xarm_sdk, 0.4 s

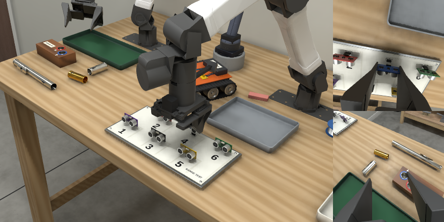R 301 -362 118, 63 43 -65, 65 -75 14, 75. L 390 168 42, -2 0 -100, 0 100 0, 44. Camera 1038 653 603, -63 -55 -54, -67 74 2
right.set_servo_cartesian([301.3, -361.9, 117.5, 167.6, -48.5, 50.5])
right.set_gripper_position(850)
left.set_servo_cartesian([390.2, 167.8, 42.3, 180.0, -1.0, 179.9])
left.set_gripper_position(499)

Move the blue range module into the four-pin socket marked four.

left.set_servo_cartesian([389.6, 168.0, 39.5, 179.8, -1.5, 180.0])
left.set_gripper_position(386)
